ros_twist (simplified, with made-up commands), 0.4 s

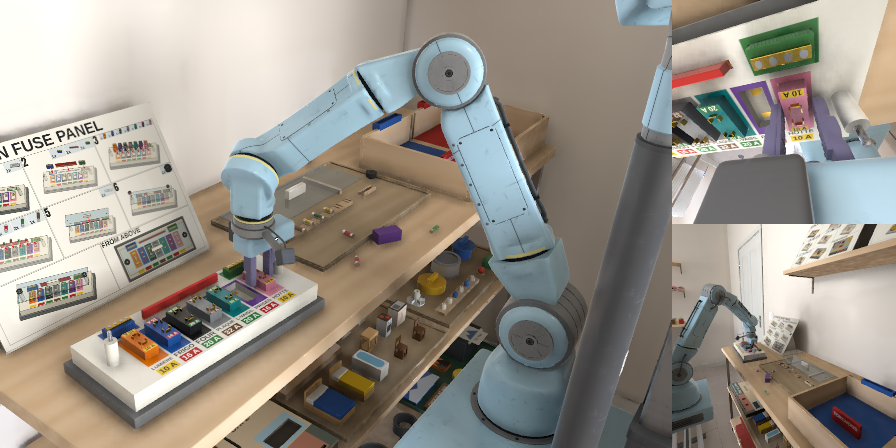R 488 181 66, 0 0 -100, -6 -100 0, 29. Base. Camera -159 892 677, 50 -73 -47, -81 -59 5

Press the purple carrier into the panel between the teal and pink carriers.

twist: {linear: {x: 0.000, y: 0.000, z: 0.058}, angular: {x: 0.00, y: 0.00, z: 0.00}}
gripper: {position: 0.029}
cmd_vel: {linear: {x: 0.000, y: 0.000}, angular: {z: 0.000}}
